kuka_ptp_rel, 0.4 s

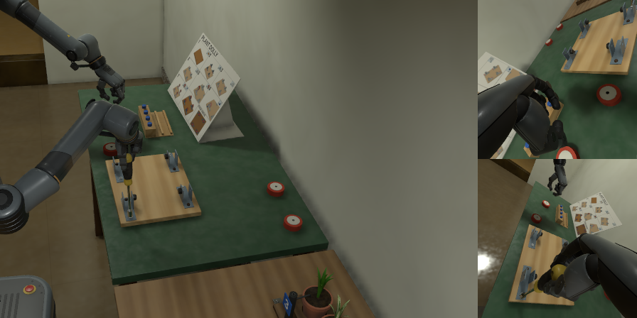R joints 41 62 -29 117 92 -75 -21, 525 -140 1044, 0 -3 -100, 26 96 -3, 24, tips 20 27 126, 25 66 126, 6 67 121, -14 43 56. L joints 30 107 -54 123 93 -24 -2, 495 373 946, 1 1 -100, -86 50 0, 8, tips 17 -29 107, 25 -64 109, 6 -44 75, -13 -40 67. Torso joints 685. Base. Camera 485 -1478 2022, 22 78 -58, 97 -20 9

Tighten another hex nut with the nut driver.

R: PTP_REL {A1 7.13, A2 -7.25, A3 -2.66, A4 -13.56, A5 11.14, A6 -15.63, A7 -30.37}
R: GRIP(8.7)
L: PTP_REL {A1 -0.06, A2 0.38, A3 0.00, A4 0.51, A5 -0.46, A6 0.21, A7 0.58}
L: GRIP(8.3)
